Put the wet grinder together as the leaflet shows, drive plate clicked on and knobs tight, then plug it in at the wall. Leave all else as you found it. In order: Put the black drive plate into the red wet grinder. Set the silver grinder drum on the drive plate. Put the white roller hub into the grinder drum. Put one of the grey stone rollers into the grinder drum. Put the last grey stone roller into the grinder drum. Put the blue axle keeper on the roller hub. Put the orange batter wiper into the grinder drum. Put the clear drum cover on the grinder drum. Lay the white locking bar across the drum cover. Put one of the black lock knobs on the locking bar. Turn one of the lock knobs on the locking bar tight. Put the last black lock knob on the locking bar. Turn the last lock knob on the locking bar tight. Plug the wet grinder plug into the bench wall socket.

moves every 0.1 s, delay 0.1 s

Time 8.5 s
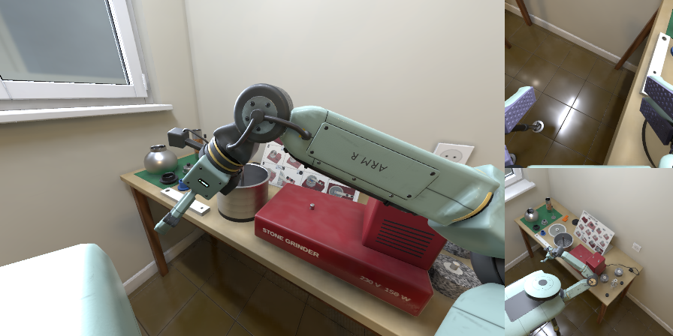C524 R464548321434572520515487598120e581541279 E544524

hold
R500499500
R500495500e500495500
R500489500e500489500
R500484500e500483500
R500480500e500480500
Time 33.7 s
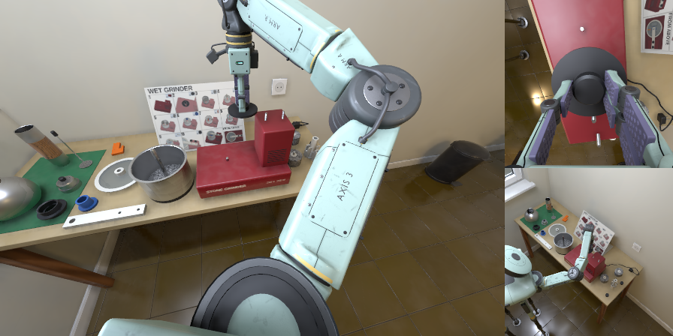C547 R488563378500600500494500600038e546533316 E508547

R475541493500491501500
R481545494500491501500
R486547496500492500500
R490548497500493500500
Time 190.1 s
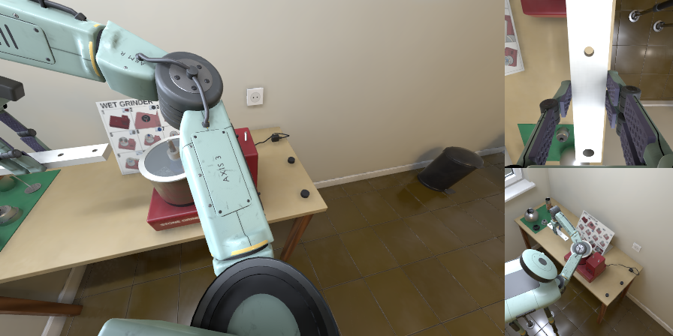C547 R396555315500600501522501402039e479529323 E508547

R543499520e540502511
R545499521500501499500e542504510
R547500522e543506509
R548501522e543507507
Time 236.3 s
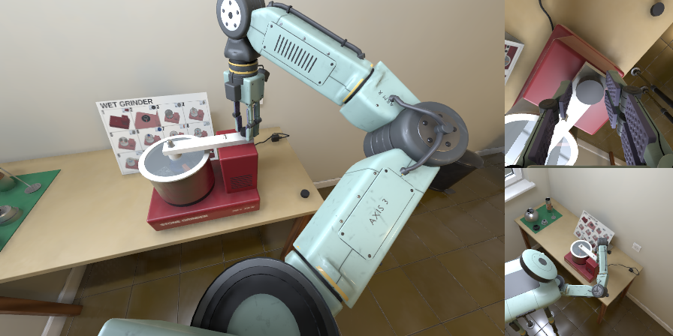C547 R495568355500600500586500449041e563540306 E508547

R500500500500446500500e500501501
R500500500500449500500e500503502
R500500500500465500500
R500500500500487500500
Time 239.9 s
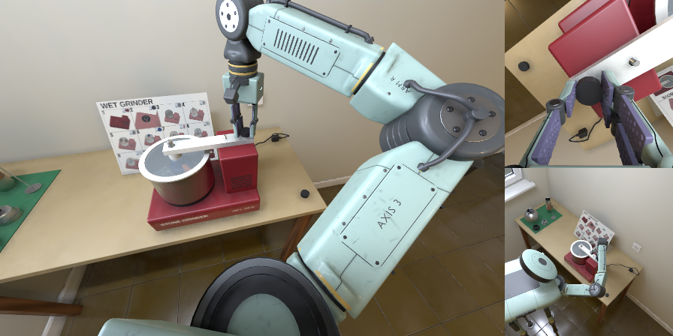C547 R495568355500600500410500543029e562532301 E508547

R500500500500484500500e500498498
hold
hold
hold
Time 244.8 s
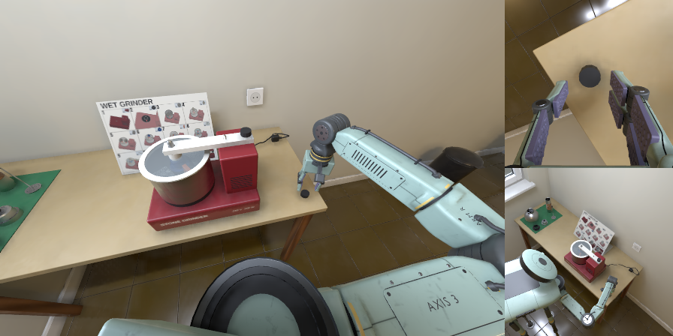C547 R552623346500600500402500522052e591566265 E508547

R499522500500499500500
R500519500
R500515500
R500510500
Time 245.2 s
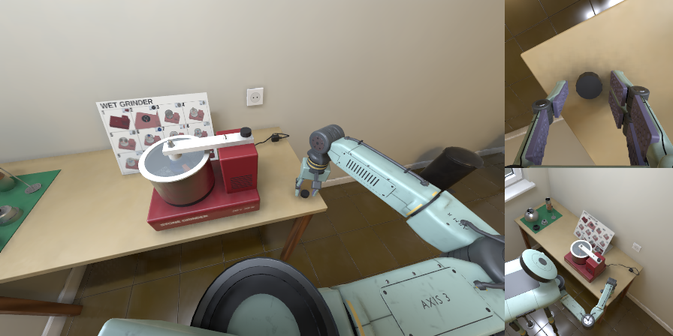C547 R552633346500600500402500521052e591572265 E508547

R500505500
hold
hold
R500500500500500500467
hold
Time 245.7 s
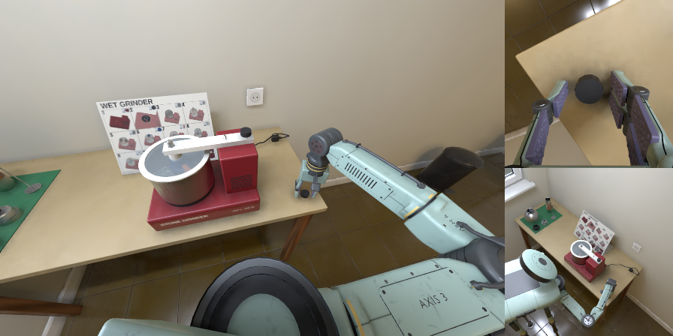C547 R552634346500600500402500521052e591573265 E508547

hold
hold
hold
hold
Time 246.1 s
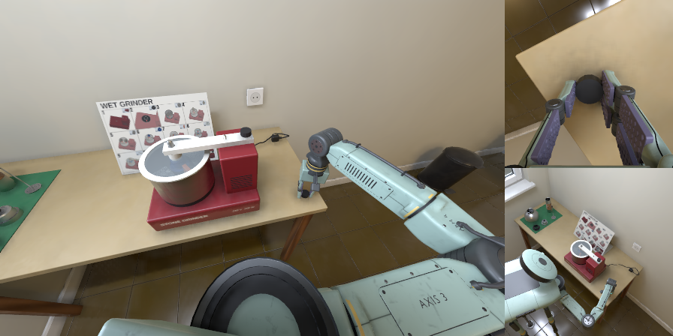C547 R552634346500600500402500521031e591573265 E508547

hold
hold
hold
hold
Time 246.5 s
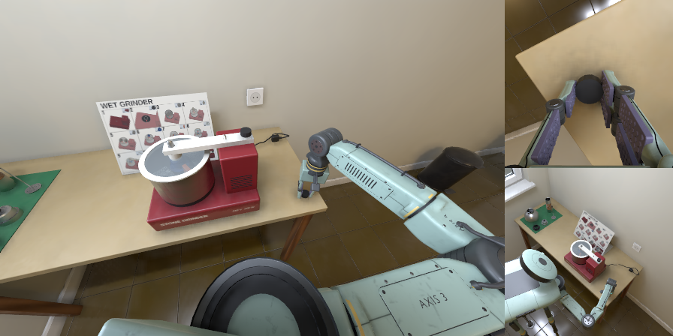C547 R552634346500600500402500521030e591573265 E508547

hold
hold
R499488500500499500500e500490499
R499476500500497500500
R498469500500491500500
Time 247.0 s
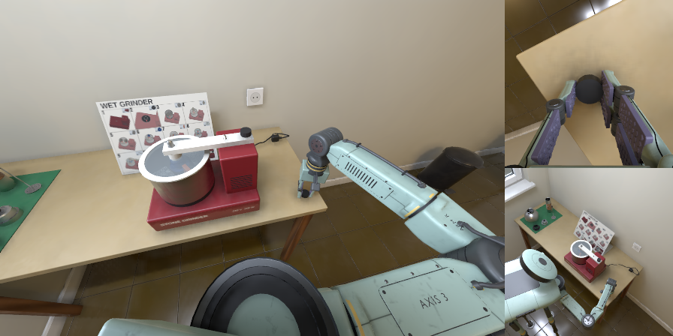C547 R551632346500600500402500520030e591571265 E508547

R496466500500486500500
R495464501500483500500
R494465501499482500500e497483505
R495465501499481500500e496482506
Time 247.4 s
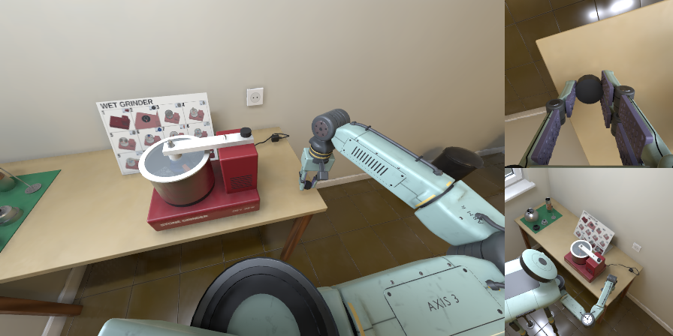C547 R550616346500600501400500498030e590563266 E508547

R495465500500481500500e497485503
R495465500500481500500e496481502
R495466501500482500500e493471501
R495466501500482500500e493474502
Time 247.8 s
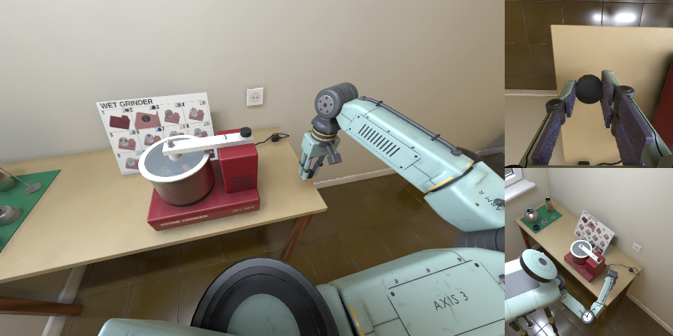C547 R548602346500600501404500473030e589557267 E508547

R494466500500482500500e494483505
R494466500500482500500e494487507
R494468501499482500500
R492469501499482500500
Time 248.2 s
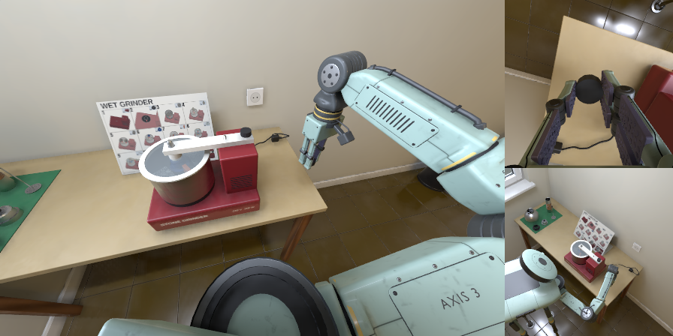C547 R545587346500600501415501448030e586548269 E508547

R491470501500481500500
R490472501500482500500
R488473501500482500500e492489511
R486475501500482500500e491484508
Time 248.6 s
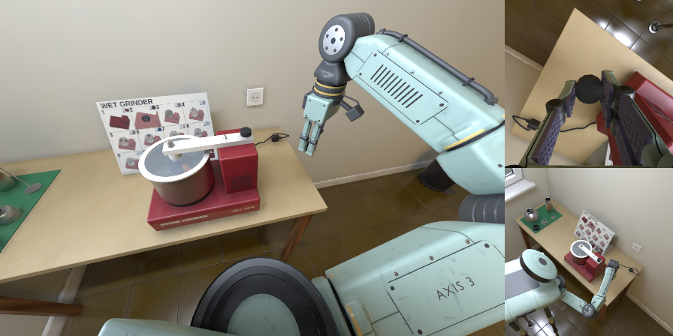C547 R541572347500600500435500424030e582543275 E508547

R486477501500482499500e489478504
R484479501500482500500e489481506
R481480501500481500500e490489511
R480483502500482500500e491494515
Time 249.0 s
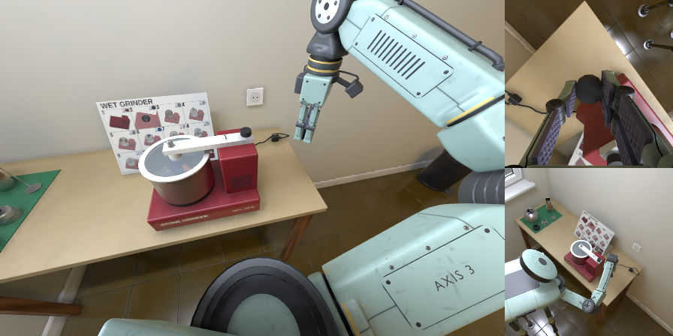C547 R535563347500600500456500410030e579537277 E508547

R478485502500481500500e491496517
R475488502500481500500e490496517
R474491502500482500500
R471494502500482500500
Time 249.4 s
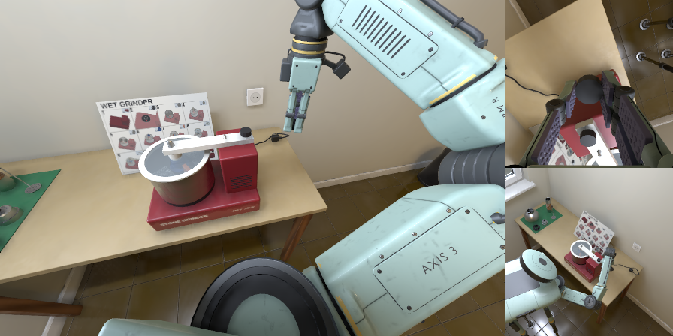C547 R524556348500600500486500401030e573534286 E508547

R469497502500482500500
R467499502500482500500e487498521
R466500503500482501500e486498520
R465502503500482501500e484500522
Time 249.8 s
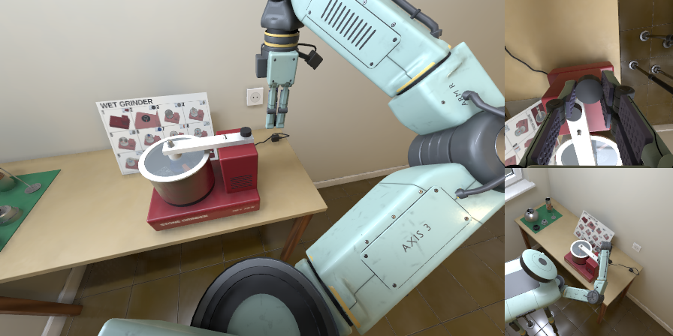C547 R512555349501600500511500401030e569534293 E508547

R465503503500482500500e483501523
R465503503500481500500e482501523
R467504502500482501500e483503521
R468508502500482501500e483505521
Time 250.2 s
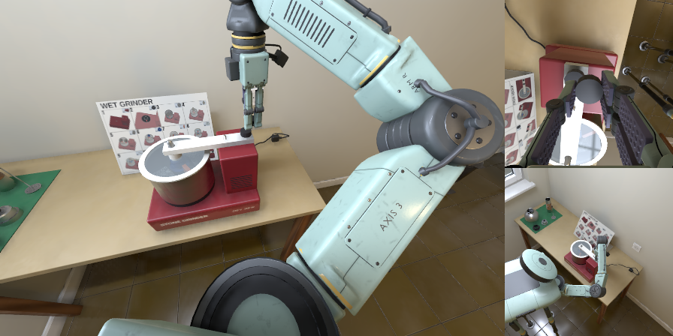C547 R495556350500600500541500409030e560534305 E508547

R469511502500482500500e484506520
R472514502500483500500e486508518
R477515502500485500500e489509515
R488509501500491501500
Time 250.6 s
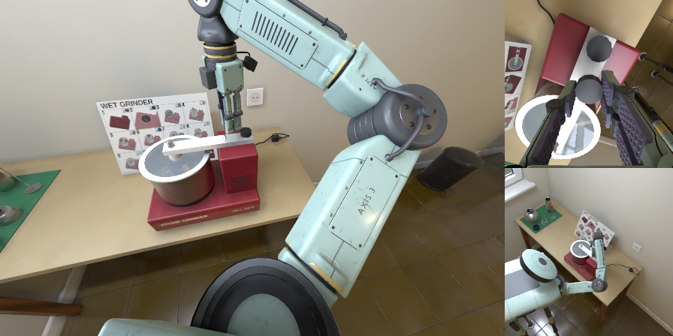C547 R482561351501600500563500423030e553537313 E508547

R496503500
hold
hold
hold
